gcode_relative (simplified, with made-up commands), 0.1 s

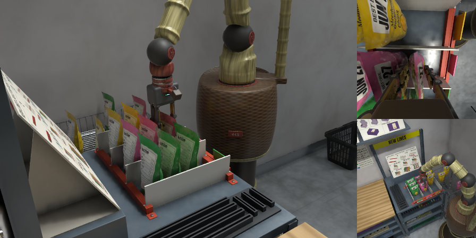R 518 -233 105, -1 0 -100, -70 71 1, 42. Base. Camera 1493 -22 600, -90 -15 -40, -15 99 -3

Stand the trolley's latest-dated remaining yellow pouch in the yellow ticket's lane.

G91 G1 X-0.3 Y-0.6 Z24.0 A0.0 B0.0 C0.0 S46.2
